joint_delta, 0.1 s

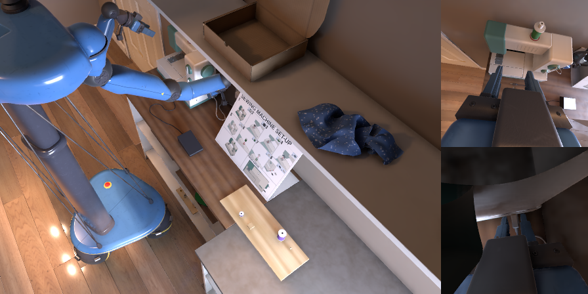R joints 16 40 36 31 -75 -93, 657 -268 838, 18 47 -86, 93 -36 0, 27. L joints -19 21 126 2 -102 -2, 576 41 1160, 66 -25 -71, -36 -93 0, 50. Torso joints 737. Base. Camera -403 -1063 2168, 48 34 -81, 57 -82 0

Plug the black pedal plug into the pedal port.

R511475573494453516500 L499500501499499500500 B500500500
